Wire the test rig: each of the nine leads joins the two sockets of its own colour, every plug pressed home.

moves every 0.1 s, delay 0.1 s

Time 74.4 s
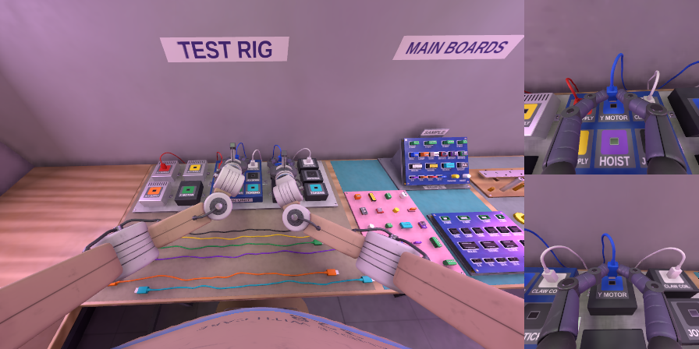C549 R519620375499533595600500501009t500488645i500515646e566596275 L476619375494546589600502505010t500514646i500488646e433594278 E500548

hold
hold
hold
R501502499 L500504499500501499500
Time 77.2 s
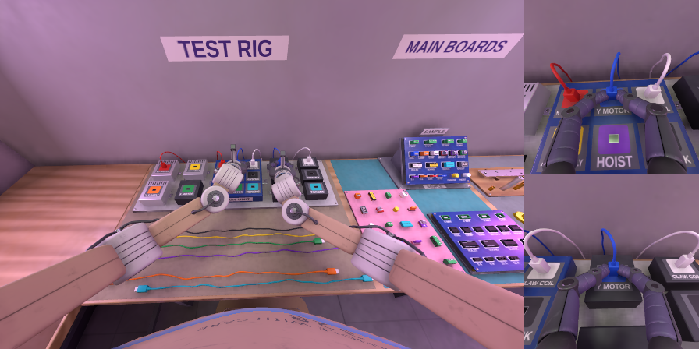C549 R519627377500543590600500500008t500490644i500515646e563596276 L476628377497556583600500503008t500513645i500489645e434595278 E500548

R501504498505500500500 L499504498505500501500
L499504498502500500500
hold
hold
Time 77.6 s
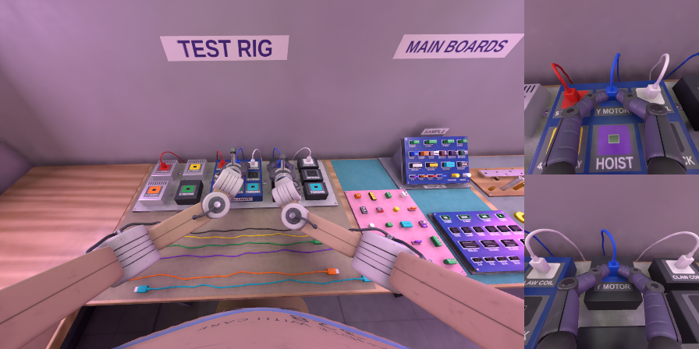C549 R519628377500537593600500501008t500490644i500515646e563596275 L476628376497550587600500503009t500513645i500489645e434595277 E500548

R501505500494500500500 L499505500494499501500
R501506500491500500500 L499506501491500501500
R501507499497500500500 L499507499497500501500
R501508499505500499500t500529482i500455470 L499507498505500501500t500470483i500543468
